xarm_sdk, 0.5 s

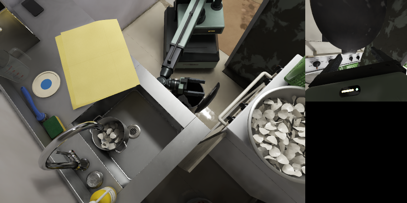R 691 8 584, 14 99 5, -87 15 -46, 108. Camera 1112 -203 1643, -30 -8 -95, -3 100 -8
arm.set_servo_cartesian([691.4, 7.8, 583.6, -83.6, 62.4, -2.5])
arm.set_gripper_position(836)

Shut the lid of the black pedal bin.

arm.set_servo_cartesian([714.1, 49.6, 587.6, -81.0, 64.2, 4.0])
